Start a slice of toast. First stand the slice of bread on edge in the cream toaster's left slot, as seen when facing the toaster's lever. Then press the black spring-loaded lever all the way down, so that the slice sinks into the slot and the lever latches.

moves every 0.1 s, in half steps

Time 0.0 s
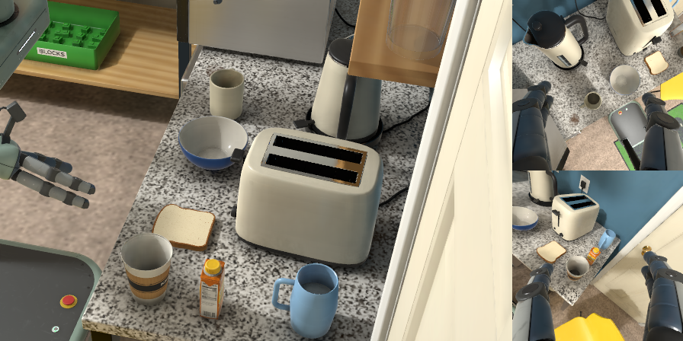C542 R441707470585550514538460416126t500425646i512574647m488574647e379683483 L504697611529592474432500426126t500575645i512426647m488426647e465652629

R500498500
R507506506499498503500
R518518516494494507500
R532536530490488513500 L501498502
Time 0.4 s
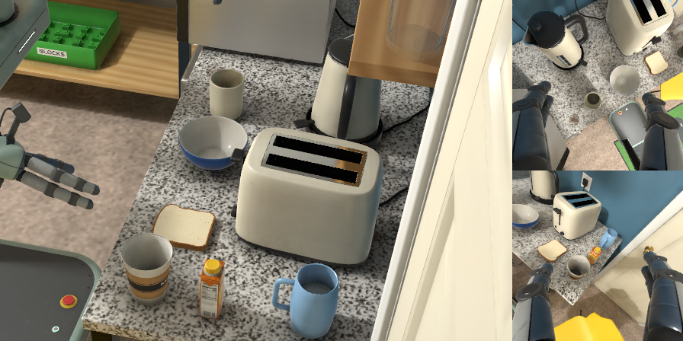C542 R443709472584553515540460418126t500425646i512574647m488574647e380683483 L504697610529592474432500426126t500575645i512426647m488426647e464652629

R546550541486482519500
R557562552484478524500
R564570559483474527500
R562574569479474526500
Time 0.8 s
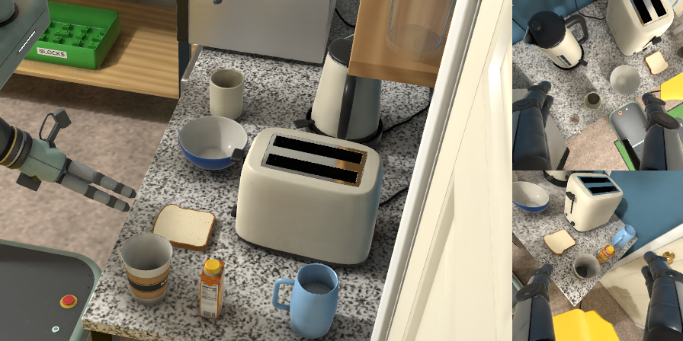C542 R451719479575563520554459426126t500425646i512574647m488574647e392686487 L504697610529592474432500426126t500575645i512426647m488426647e465652629

R557572578476474525500
R553572584472478527500
R552570587472478527500
R552572587472478527500
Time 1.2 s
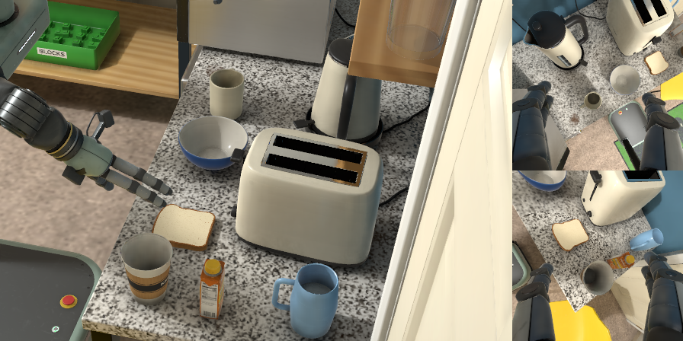C542 R461734495559579518572459444126t500425646i512574647m488574647e406690499 L504697611529592474432500426126t500575645i512426647m488426647e464652629

R551572585473478529500
R553572584473480529500
R553574584473480529500
R553574584472478527500
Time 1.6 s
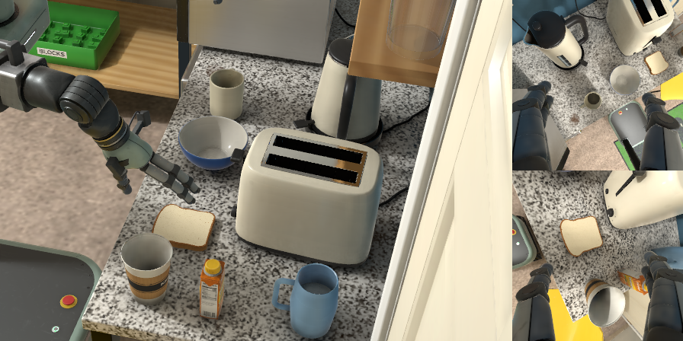C542 R470748510542590510585465460126t500425646i512574647m488574647e421695513 L505697611529592474432500426126t500575645i512426647m488426647e464652629

R553574584474478526500
R552570580476478525500
R549566575478480525500
R542556563481484521500
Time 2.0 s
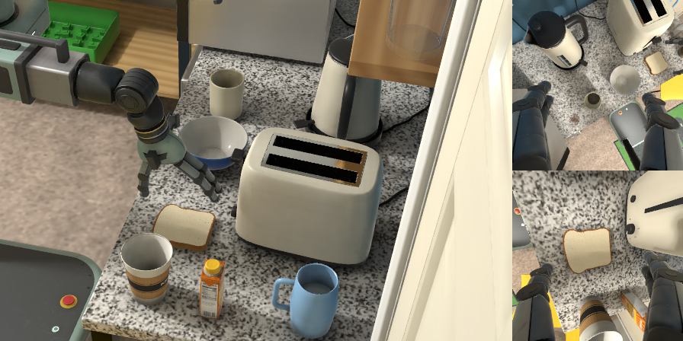C542 R479761523527596501594474477126t500425646i512574647m488574647e436702528 L505697611529592474432500426126t500575645i512426647m488426647e464652629

R532544549484488518500
R520528533489492511500
hold
hold
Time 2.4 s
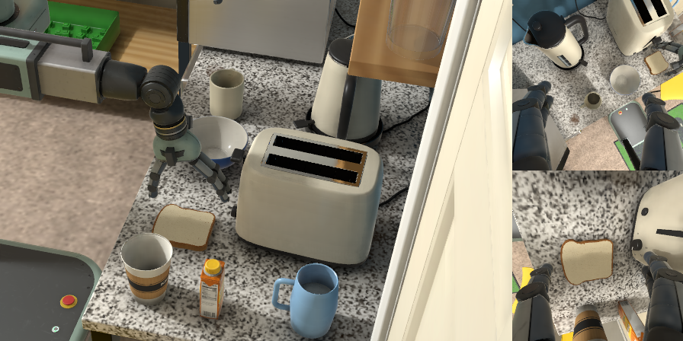C542 R482766528521598496596479482126t500425646i512574647m488574647e445705536 L505697611529592474432500426126t500575645i512426647m488426647e465652629

hold
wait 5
R497510493501500508500
R495526483503500516500
R493544473504502524500
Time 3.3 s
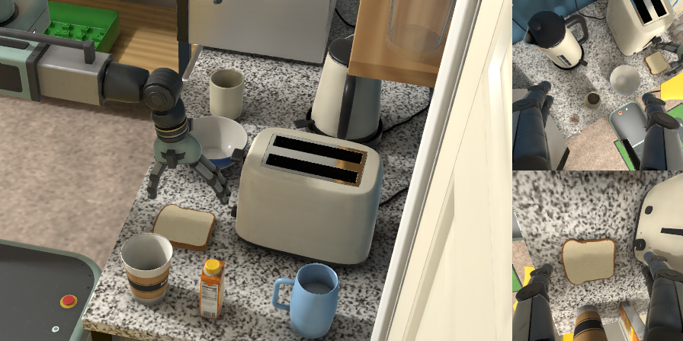C542 R481767527517599497597483482126t500425646i512574647m488574647e447707534 L504697611529592474432500426126t500575645i512426647m488426647e465652629

R493554468505502528500
R493554473507502525500
R494552481504500520500
R496546491
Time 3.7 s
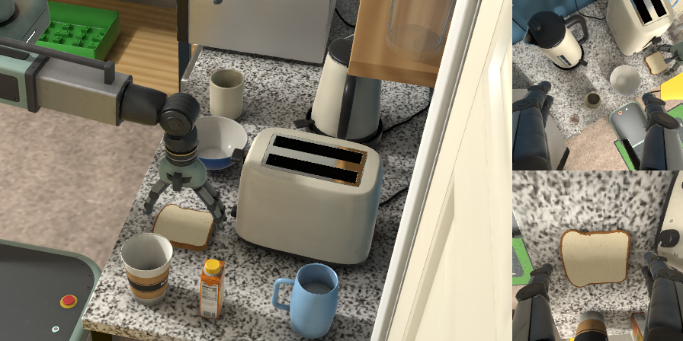C542 R480777523502600500598498481126t500425646i512574647m488574647e455714529 L505697611529592474432500426126t500575645i512426647m488426647e465652629

R494540496
R484524503
R466510506
R448500511
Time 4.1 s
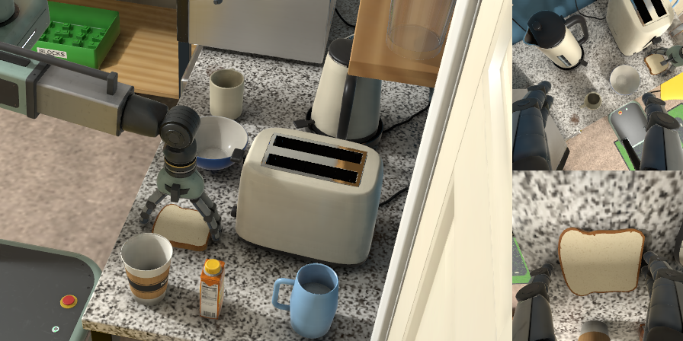C542 R477782523500600500598500481126t500425646i512574647m488574647e453718529 L505697611529592474432500426126t500575645i512426647m488426647e465652629

R437498511
R432500514
R430500515
R430500515
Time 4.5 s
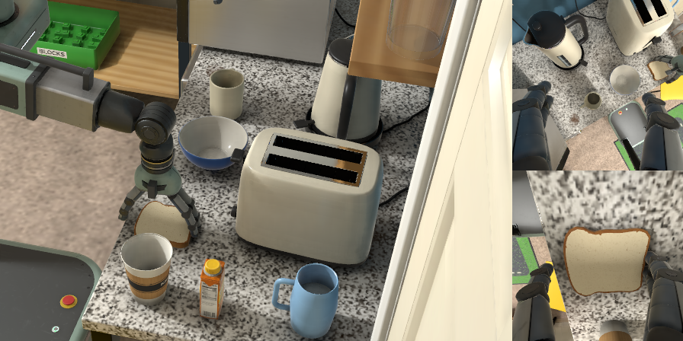C542 R466782525500600500598500481126t500425646i512574647m488574647e442718531 L505697611529592474432500426126t500575645i512426647m488426647e465652629

R432498514
R440498512
R450498510
R468498507
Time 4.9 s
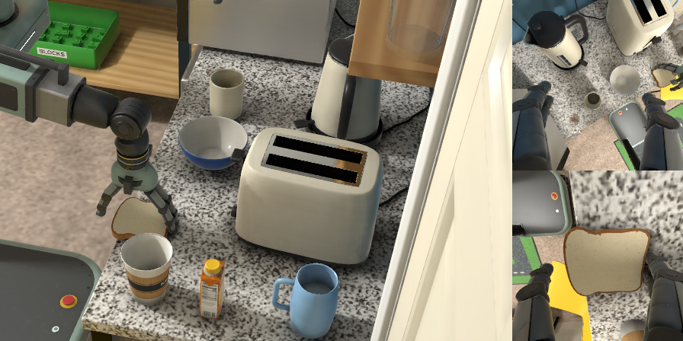C542 R455782527500600500598500481126t500425646i512574647m488574647e431718533 L505697611529592474432500426126t500575645i512426647m488426647e465652629

R488498503
R512498497
R526492495
R524474494
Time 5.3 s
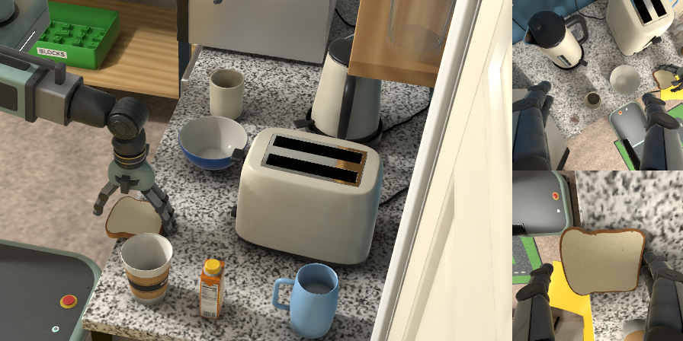C542 R456782527500600500598500481126t500425646i512574647m488574647e432717533 L505697611529592474432500426126t500575645i512426647m488426647e465652629

R508456494502498499500
R488456477506488493500
R472468460512476488500t500505500i500494500m500494500
R468486451516468482500t500512500i500488500m500488500
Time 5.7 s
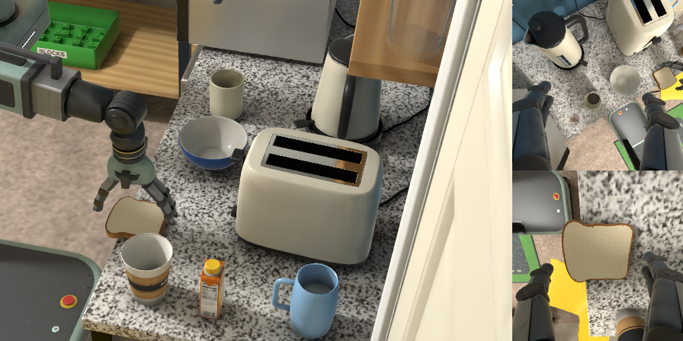C542 R455776524503600503599497488126t500426646i512573647m488573647e429712529 L505697611529592474432500426126t500575645i512426647m488426647e465652629

R471498453517464480500i500488500m500489500
R477506462517464478500t500510499i500489499m500489499
R481508471517464478500t500507500i500489500m500489500
R484510478517464478500t500506500i500489500m500489500
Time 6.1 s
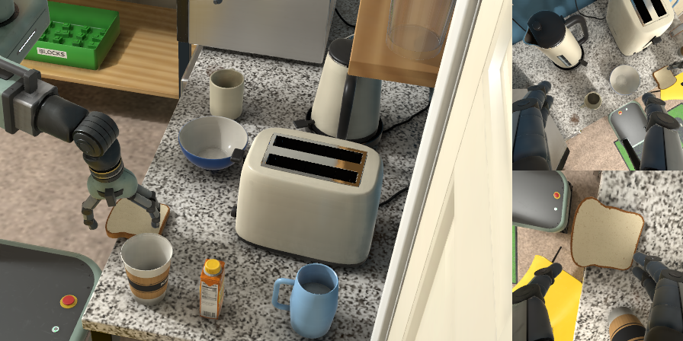C542 R451776517514598516599485508100t500440646i512557647m488557647e420714518 L505697611529592474432500426126t500575645i512426647m488426647e465652629

R487510484516464476500t500506500i500488500m500488500
R488510488515466474500t500506500i500488500m500488500
R487510490517466473500t500507500i500488500m500488500
R486510493516466471500t500508500i500488500m500488500
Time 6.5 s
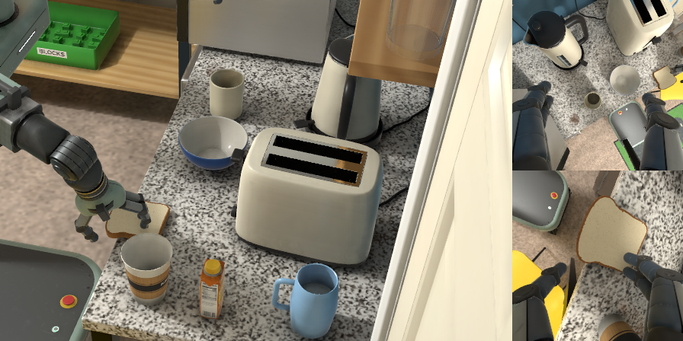C542 R449778515523593529591469526080t500447646i512543647m488544647e414717510 L504697611529592474432500426126t500575645i512426647m488426647e465652629

R488510497514466472500t500509500i500488500m500488500
R487512499513468470500t500509500i500488500m500488500
R485512500513468470500t500509500i500488500m500488500
R483512501513470469500t500509500i500495500m500495500
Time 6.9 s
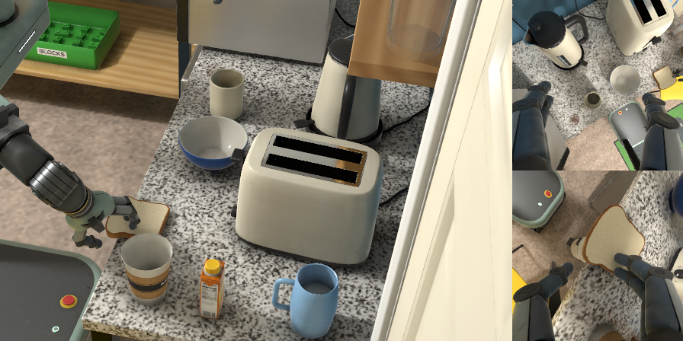C542 R447780514531586541580453538058t500456646i512531647m488532647e408723504 L504697611529592474432500426126t500575645i512426647m488426647e465652629

R483512501513470469500t500511500i500495500m500495500
R480512504512470467500t500512500i500497500m500496500
R478512505510470467500t500512500
R477512503510470467500t500501500i500497500
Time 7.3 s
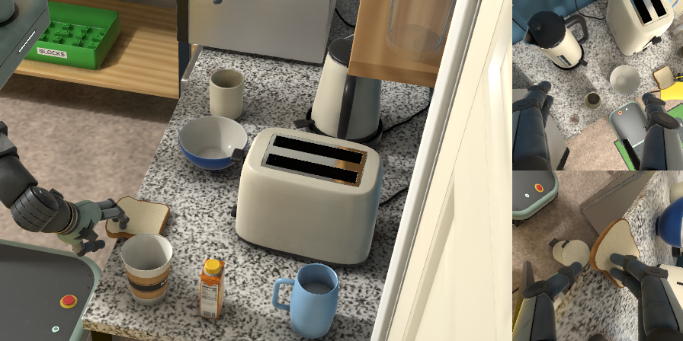C542 R444782515539574555558434548037t500470646i512525647m488525647e403730498 L504697611529592474432500426126t500575645i512426647m488426647e465652629

R476514504510470467500t500505500i500499500
R477512503509474470500
R480510504506478473500
hold
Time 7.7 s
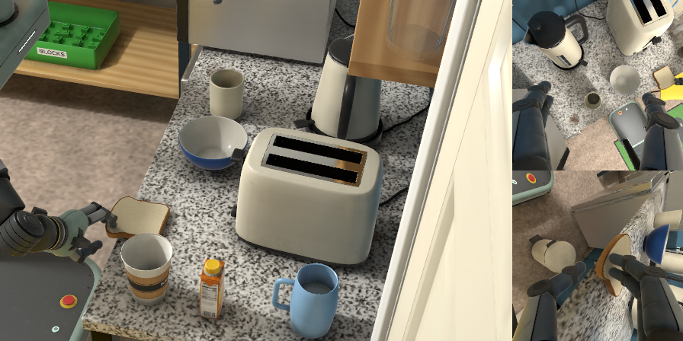C542 R440784516542563565537423552032t500475646i512524647m488524647e399736494 L504697610529592474432500426126t500575645i512426647m488426647e465652629

R494502502
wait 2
R500498500500500500500
R501498502t500504500i500496500m500496500
R512498508t500503499i500498499m500498499
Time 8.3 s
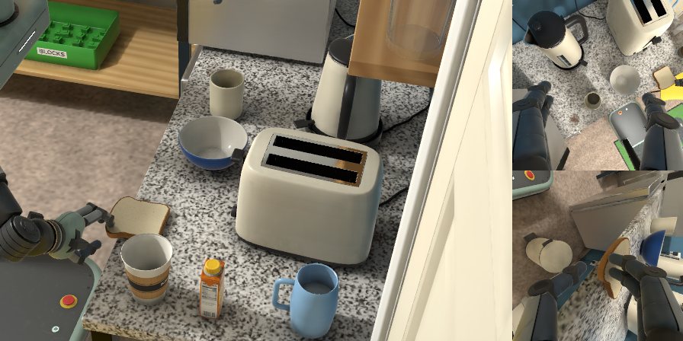C542 R439785516542562567533421552030t500476646i512523647m488523647e398737493 L504697610529592474432500426126t500575645i512426647m488426647e465652629

R526498515t500504500i500496500m500496500
R535498520t500503499
R536498519t500501500i500501500m500501500
R525500513i500499500m500499500
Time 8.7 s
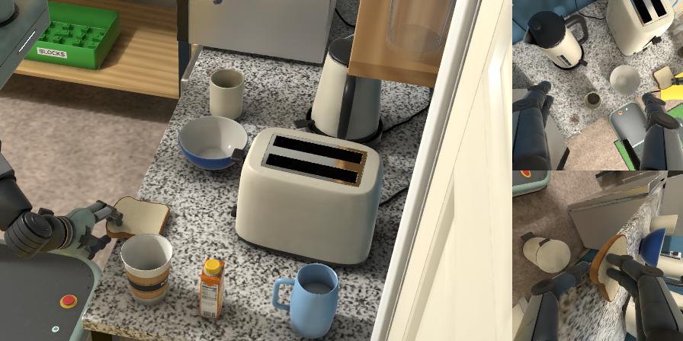C542 R444784519542562567533421552023t500480645i512520647m488520647e402738495 L504697611529592474432500426126t500575645i512426647m488426647e465652629

hold
Rm500499500
Rt500505500i500495500m500495500
R500498500
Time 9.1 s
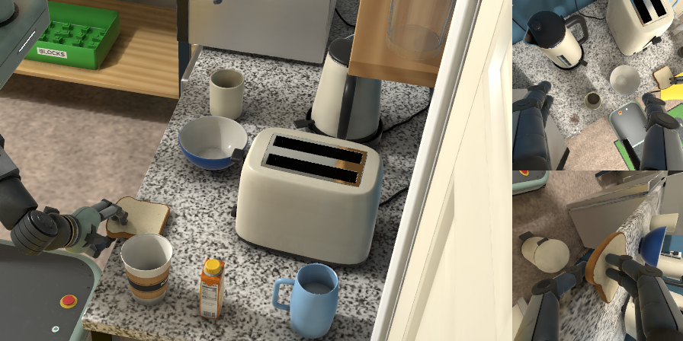C542 R446785520542562567533421552019t500482645i512518647m488518647e404738496 L504697610529592474432500426126t500575645i512426647m488426647e465652629

Ri500495500m500495500
Rt500505500i500495500m500495500
Rt500505500i500495500m500495500
Rt500505500i500495500m500494500
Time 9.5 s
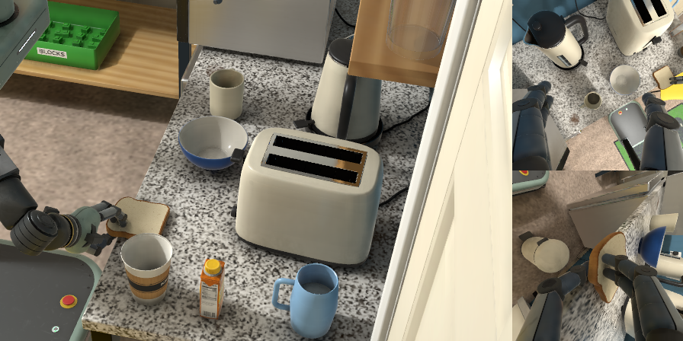C542 R445784520542562567533421552010t500487646i512513647m488514647e404738496 L504697611529592474432500426126t500575645i512426647m488426647e465652629

Rt500505500i500494500m500494500
Rt500505500i500494499m500493499
Rt500505500i500493499m500492499
Rt500506500i500493499m500492499
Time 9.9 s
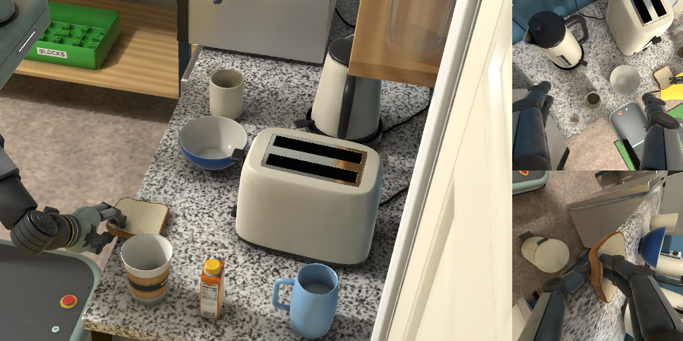C542 R445784520542562567533421552002t500491646i512509648m488511648e404738496 L504697611529592474432500426126t500575645i512426647m488426647e465652629

Rt500506499i500493499m500492499
Rt500507499i500493499m500497498
Rt500502499i500492499m500497498
Rt500505498i500495498m500493497
Ri500495497m500492498
hold
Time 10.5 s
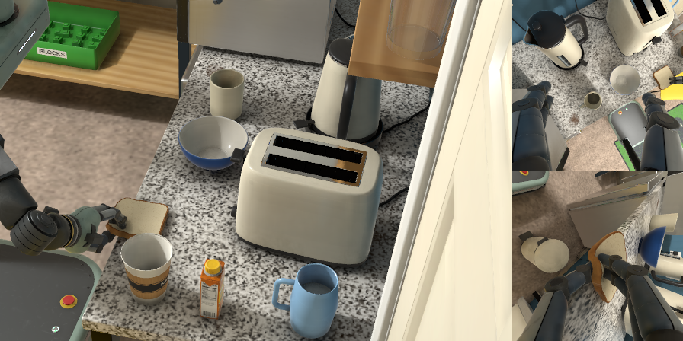C542 R445784520542562567533421552000t500493647i512508648m488510648e404738496 L504697611529592474432500426126t500575645i512426647m488426647e465652629

hold
R504482498507506501500
R508460499513514501500
R512436497520522502500
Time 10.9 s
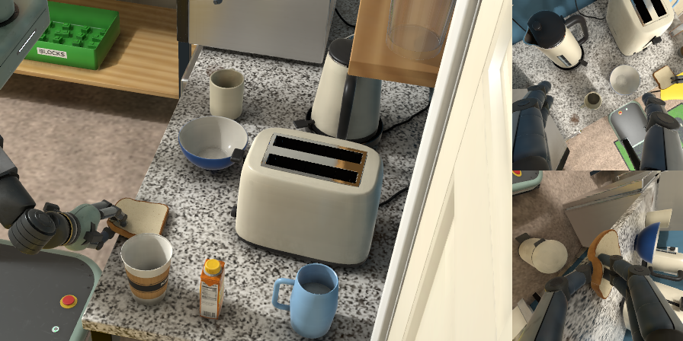C542 R446781520545559567536419547000t500493647i512508648m488508648e403737495 L505697610529592474432500426126t500575645i512426647m488426647e465652629

R514422498525528502500
R521414498530530505500
R528410499530532505500
R544406501529530507500
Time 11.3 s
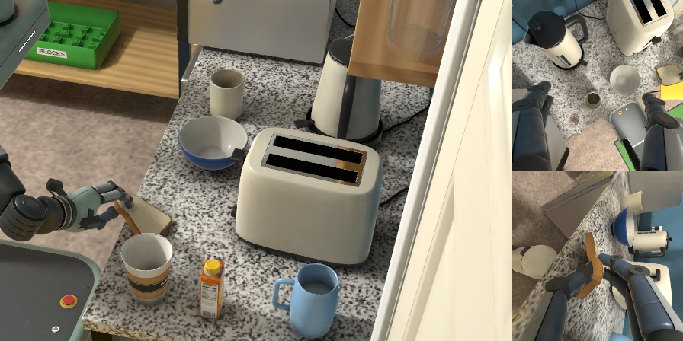C542 R450768519554550568544415528000t500493647i512508648m488508648e401730496 L504697611529592474432500426126t500575645i512426647m488426647e465652629

R559404505530530509500
R570402507529530512500
R573402508530532513500
R574404510529534512500
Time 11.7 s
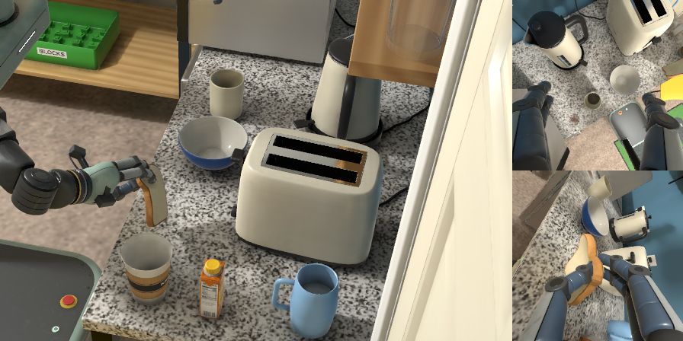C542 R463749520564543564554416502000t500493647i512508648m488508648e405720498 L505697610529592474432500426126t500575645i512426647m488426647e465652629

R574406510529534512500
R572412511528534510500
R570414511528534510500
R568418512529534507500
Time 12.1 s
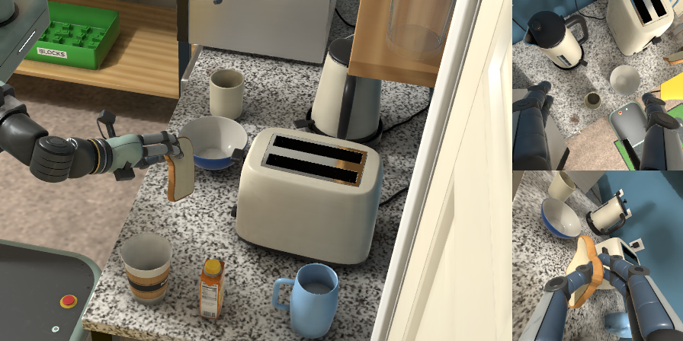C542 R476733522573538557558422477000t500493647i512508648m488508648e411710502 L505697611529592474432500426126t500575645i512426647m488426647e465652629

R569422514529536507500
R567426515527536506500
R565430516527536506500
R564434516527536506500
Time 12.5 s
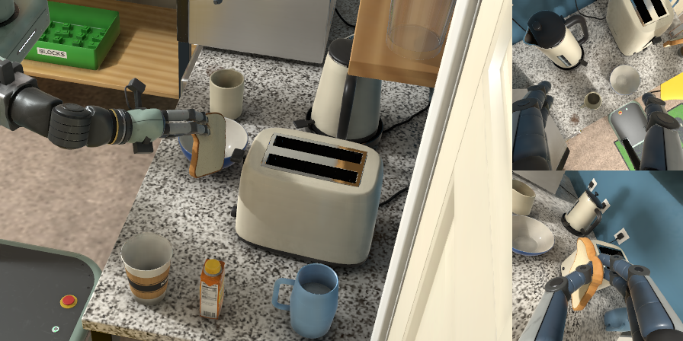C542 R488721524583533546554430453000t500493647i512508648m488508648e416702509 L505697611529592474432500426126t500575645i512426647m488426647e465652629

R562440517526536504500
R560444518526536504500
R558450519525538502500
R558456519525538502500
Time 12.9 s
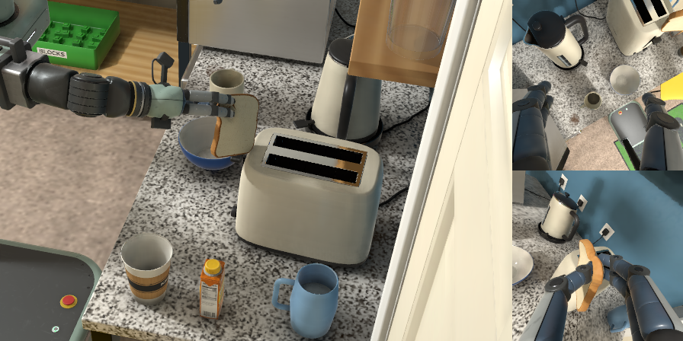C542 R499711527590530531543441432000t500493647i512508648m488508648e421696518 L505697611529592474432500426126t500575645i512426647m488426647e465652629

R556460520526538500500
R554466518526538500500
R554472518526538500500
R552478519525538498500
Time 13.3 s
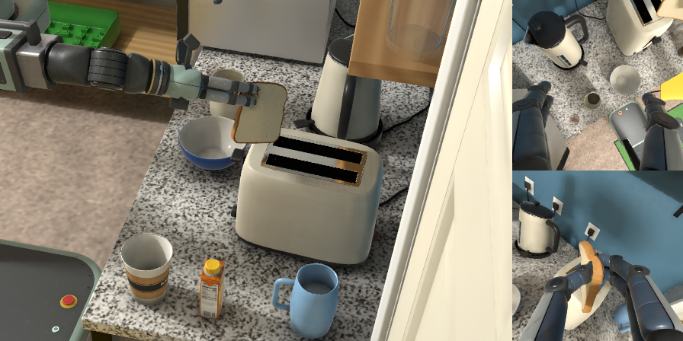C542 R508706530595527514526453416000t500493647i512508648m488508648e426693528 L505697611529592474432500426126t500575645i512426647m488426647e464652629

R552484519525536498500
R550492520526536495500
R549498518526536495500
R549504518527536493500
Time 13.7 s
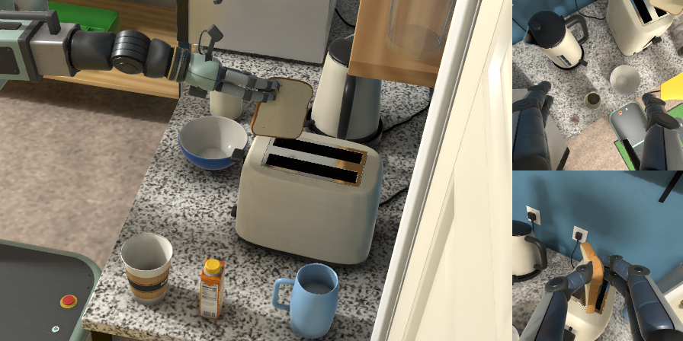C542 R517705533597525497506467406000t500493647i512508648m488508648e433693538 L505697611529592474432500426126t500575645i512426647m488426647e465652629

R549508518527536493500
R550514516527536493500
R551518513527534493500
R549518507527530493500
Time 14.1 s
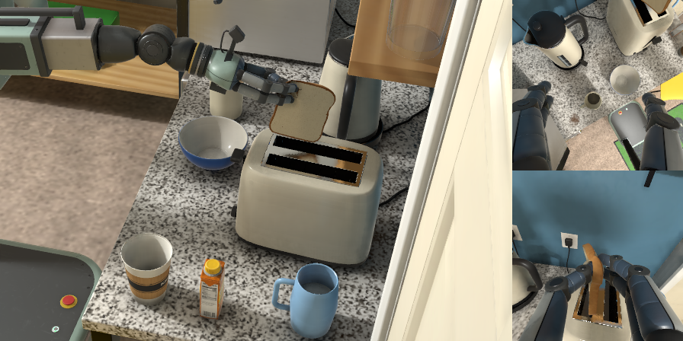C542 R526708535596523481485483403000t500493647i512508648m488508648e442696547 L505697611529592474432500426126t500575645i512426647m488426647e465652629

R541516504523524492500
R527510502516516496500
hold
hold
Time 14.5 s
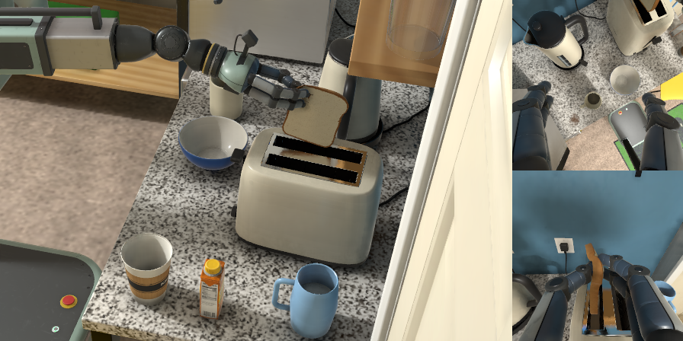C542 R531710536594522475476492403000t500493647i512508648m488508648e448698552 L505697611529592474432500426126t500575645i512426647m488426647e465652629

hold
hold
hold
R501498497500506500500
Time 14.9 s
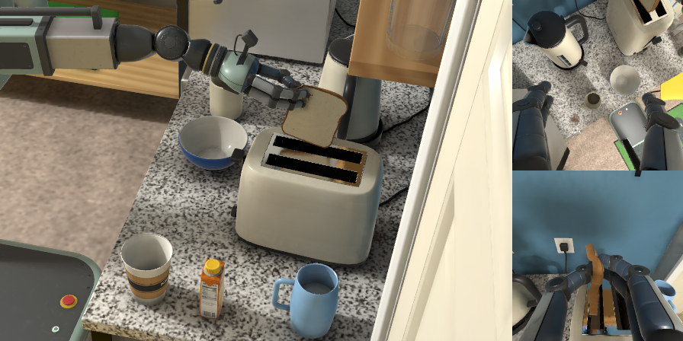C542 R531710536594522475476492403000t500493647i512508648m488508648e448698552 L505697611529592474432500426126t500575645i512426647m488426647e465652629

R503500497500510500500
R504512498
R501524497
R499532498
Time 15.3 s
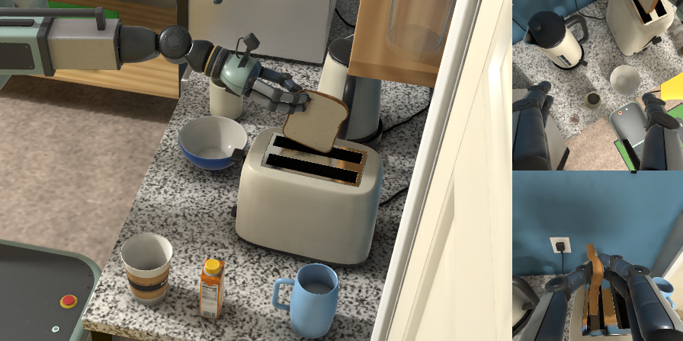C542 R531712535593522471472492404000t500493647i512508648m488508648e450699553 L505697611529592474432500426126t500575645i512426647m488426647e465652629

R499536498
R500536500
R500538500
R504538498502504499500
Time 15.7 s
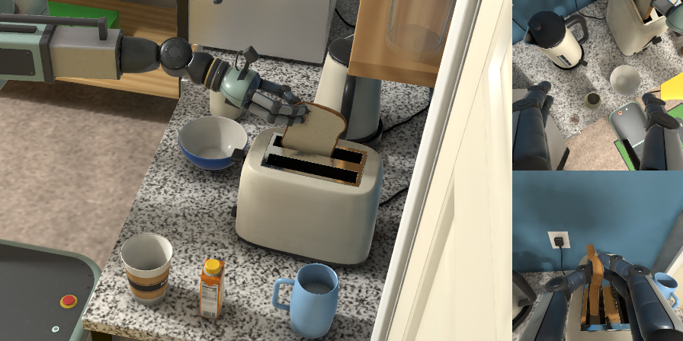C542 R531719535593522471472492404000t500493647i512508648m488508648e450705553 L505697611529592474432500426126t500575645i512426647m488426647e465652629

R510540498504506498500
R518540497507510495500
R524540496508512494500
R526538495508514494500
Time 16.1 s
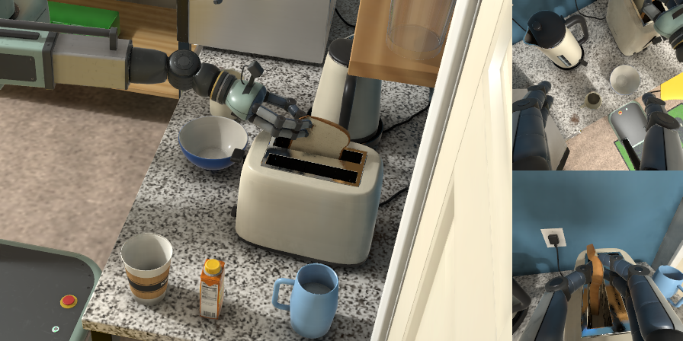C542 R535727534592521466466496406000t500493647i512508648m488508648e453711555 L505697611529592474432500426126t500575645i512426647m488426647e465652629

R524534496508512494500
R516522497
hold
hold
